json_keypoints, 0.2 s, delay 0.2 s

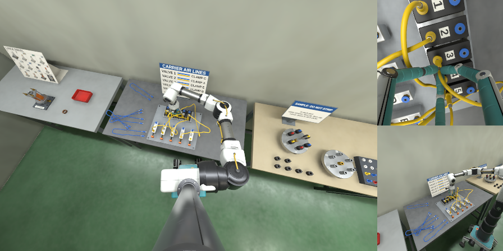R 551 77 114, 5 -8 -100, 50 -86 10, 3, tips 0 -10 199, 5 4 200, -5 3 199. Base. Head -2 69. Camera 34 -6 1142, 36 -1 -93, -4 -100 0
{"arm": {"points": [545.6, 87.5, 233.4, 545.6, 87.0, 112.8, 556.9, 67.7, 115.0], "thumb": [0.0, -10.4, 198.8], "index": [5.4, 3.7, 199.6], "middle": [-5.0, 3.4, 199.4]}, "base": [0.0, 0.0, 0.000], "head": [-0.037, 1.200]}

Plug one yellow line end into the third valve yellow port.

{"arm": {"points": [545.6, 87.5, 228.0, 543.3, 91.2, 107.0, 559.4, 63.6, 110.1], "thumb": [0.0, 5.7, 192.7], "index": [-15.6, -9.3, 189.6], "middle": [14.0, -8.6, 189.4]}}
